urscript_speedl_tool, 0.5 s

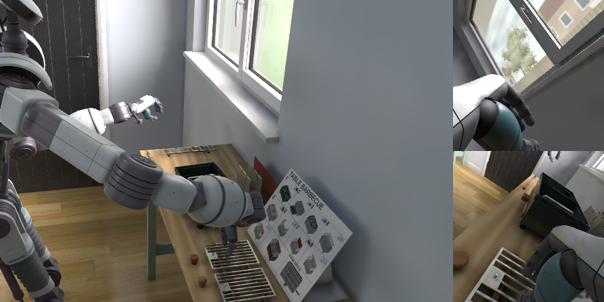R 80 998 1343, 0 100 0, -27 0 96, 24, tips 22 36 153, 30 80 155, 6 81 155. L -291 870 2216, 39 69 61, -36 73 -59, 24, tips 22 -36 153, 30 -80 155, 6 -81 155. Base. Camera 1053, 3 43 90, 100 -7 0

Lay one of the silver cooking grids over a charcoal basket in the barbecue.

speedl(in_tool([0.001, 0.000, 0.043, 0.00, 0.00, 0.02]), a=5) # right
rq_move(203) # right
set_thumb([0.000, 0.000, 0.000]) # right
set_index([0.000, 0.000, 0.000]) # right
set_middle([0.000, 0.000, 0.000]) # right
speedl(in_tool([0.000, 0.000, 0.000, 0.00, 0.00, 0.00]), a=5) # left
rq_move(202) # left
set_thumb([0.000, 0.000, 0.000]) # left
set_index([0.000, 0.000, 0.000]) # left
set_middle([0.000, 0.000, 0.000]) # left
set_base([0.000, 0.000, 0.000])
